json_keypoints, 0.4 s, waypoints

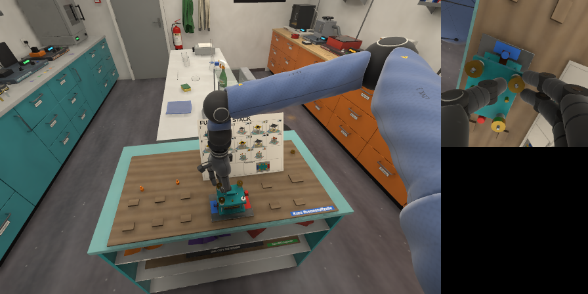R 598 -35 136, 1 0 -100, 92 39 0, 20, tips 0 -22 177, 15 21 178, -15 20 178. Base. Head -4 42. Camera 141 -10 758, 74 -5 -67, -6 -100 0
{"arm": {"points": [596.8, -34.5, 255.6, 579.0, -42.6, 135.5, 616.1, -26.9, 135.7], "thumb": [0.0, -22.4, 176.5], "index": [15.2, 20.6, 177.7], "middle": [-15.2, 20.1, 178.1]}, "base": [0.0, 0.0, 0.000], "head": [-0.063, 0.733]}

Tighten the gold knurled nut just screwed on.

{"arm": {"points": [596.9, -34.7, 257.6, 578.2, -44.1, 137.5, 616.8, -25.4, 137.7], "thumb": [0.0, -22.9, 176.5], "index": [15.2, 22.5, 177.7], "middle": [-15.2, 22.0, 178.2]}, "head": [-0.066, 0.733]}
